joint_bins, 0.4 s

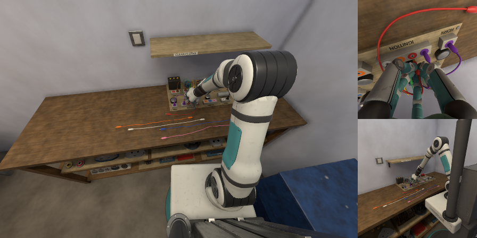R joints -3 22 115 49 19 -73, 652 91 83, 47 27 -84, 71 45 54, 7, tips 0 -13 144, 10 -3 148, 6 8 146, -7 9 145, -11 -3 149. Torso joints 587. Base. Camera 15 185 723, 58 -2 -81, -3 -100 0

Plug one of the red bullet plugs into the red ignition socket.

129 130 132 158 123 97 0 128 128 127 128 128 127 127 128 127 129 128 127 128 128 127 128 128 128 128
